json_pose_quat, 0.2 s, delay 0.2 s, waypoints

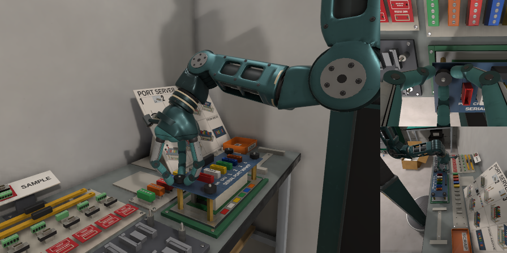R 254 -215 90, 0 0 -100, -100 -4 0, 27, tips 0 -23 152, 19 11 151, -18 10 152. Base. Camera 415 270 320, -35 -91 -22, -93 37 -3
{"arm": {"position": [0.254, -0.215, 0.090], "rotation": [0.002, 0.720, -0.694, -0.001], "gripper": 0.027, "thumb": [0.000, -0.023, 0.152], "index": [0.019, 0.011, 0.151], "middle": [-0.018, 0.010, 0.152]}, "base": [0.000, 0.000, 0.000]}

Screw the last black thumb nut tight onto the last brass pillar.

{"arm": {"rotation": [0.001, 0.914, -0.405, 0.001], "gripper": 0.019, "thumb": [0.000, -0.019, 0.152], "index": [0.016, 0.009, 0.151], "middle": [-0.016, 0.009, 0.151]}}
